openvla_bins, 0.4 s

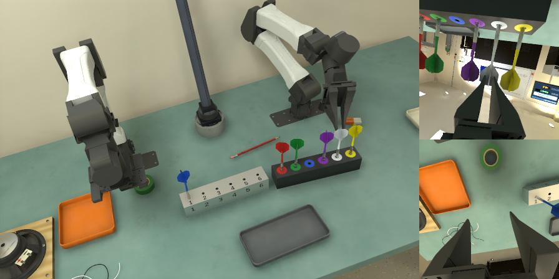R -214 101 936, 14 69 71, 95 -30 10, 75. L 344 -31 994, 0 91 -42, 99 -6 -13, 14. Camera 869, -13 -70 -70

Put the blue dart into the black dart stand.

128 128 128 128 128 128 255 122 112 122 128 124 127 63
